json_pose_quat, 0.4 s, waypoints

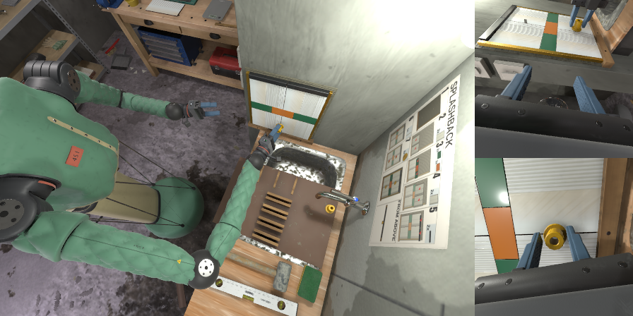R 902 119 117, 69 72 4, 15 -9 -98, 40. L 612 240 198, 99 -12 0, 1 8 -100, 70. Base. Camera 735 -379 1053, -5 38 -93, 99 -12 -10
{"right": {"position": [0.902, 0.119, 0.117], "rotation": [0.643, -0.664, 0.201, -0.324], "gripper": 0.040}, "left": {"position": [0.612, 0.240, 0.198], "rotation": [0.490, -0.447, 0.548, -0.509], "gripper": 0.070}, "base": [0.000, 0.000, 0.000]}

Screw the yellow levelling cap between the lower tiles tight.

{"right": {"position": [0.902, 0.117, 0.116], "rotation": [0.656, -0.701, 0.089, -0.267]}, "left": {"position": [0.612, 0.240, 0.197]}}
